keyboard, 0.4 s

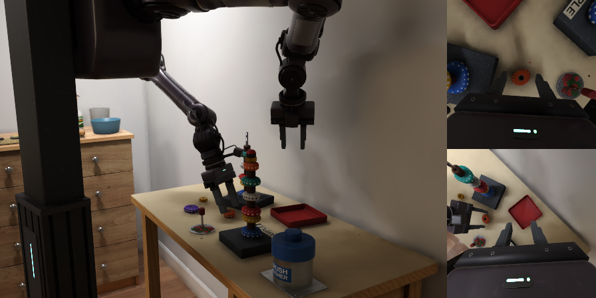R 187 221 1159, 8 93 37, 98 0 -22, 40. L 10 420 1230, 31 93 -19, -51 0 -86, 61. Base. Camera 1214, 0 20 98, 100 2 0

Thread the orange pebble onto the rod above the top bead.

L> d1 f16
